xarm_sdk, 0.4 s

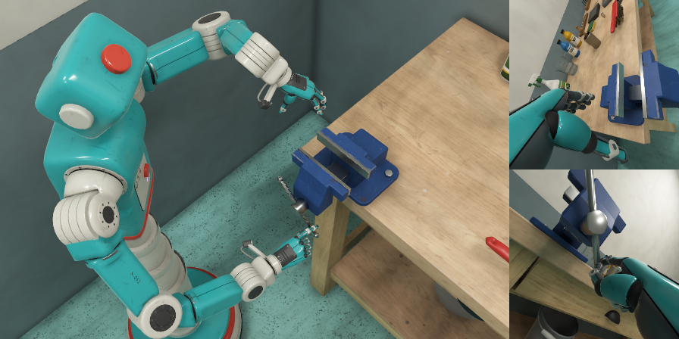R 407 -43 857, 52 60 -61, 63 22 75, 0, tips 22 52 62, 15 73 79, 3 27 42, -6 25 39, -15 25 36. L 396 118 1099, 0 0 -100, -100 0 0, 63, tips 10 8 81, 14 -69 82, 3 -70 83, -8 -70 80, -19 -69 68. Camera 384 -544 1909, -8 54 -84, 100 5 -6
right.set_servo_cartesian([407.2, -43.4, 857.3, 129.3, -14.8, 127.0])
right.set_gripper_position(0)
right.move_thumb(21.8, 51.6, 62.4)
right.move_index(15.3, 73.0, 79.2)
right.move_middle(3.5, 26.5, 42.1)
right.move_ring(-6.4, 24.5, 38.9)
right.move_little(-14.6, 24.9, 35.7)
left.set_servo_cartesian([395.6, 118.0, 1098.9, 179.9, 0.1, -89.9])
left.set_gripper_position(850)
left.move_thumb(9.9, 7.6, 81.3)
left.move_index(13.9, -69.4, 82.1)
left.move_middle(2.7, -69.7, 82.7)
left.move_ring(-8.3, -70.2, 80.2)
left.move_little(-18.6, -68.6, 67.6)

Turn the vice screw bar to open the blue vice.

right.set_servo_cartesian([379.4, -75.3, 861.7, 128.7, -14.5, 127.2])
right.move_thumb(21.7, 52.5, 62.4)
right.move_index(17.5, 67.0, 81.2)
right.move_middle(3.8, 26.9, 42.7)
right.move_ring(-6.5, 24.5, 39.1)
right.move_little(-14.6, 24.6, 35.6)
left.set_servo_cartesian([394.9, 117.8, 1099.2, 179.9, 0.1, -89.9])
